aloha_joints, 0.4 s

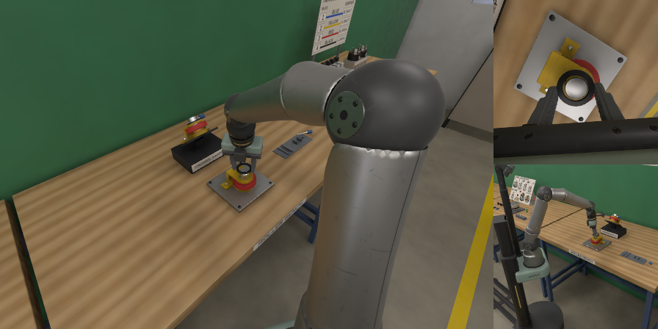R joints 31 17 38 108 -20 51 43, 530 -4 105, 16 -7 -99, -43 -90 0, 49. Torso joints 454. Base. Head -15 42. Camera 13 128 593, 72 -20 -67, -26 -96 0
[0.533, 0.303, 0.666, 1.881, -0.353, 0.897, 0.746, 0.45, 0.454, 0.000, 0.000, 0.000, -0.267, 0.732]

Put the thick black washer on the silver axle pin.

[0.527, 0.306, 0.660, 1.904, -0.361, 0.872, 0.758, 0.36, 0.454, 0.000, 0.000, 0.000, -0.267, 0.732]
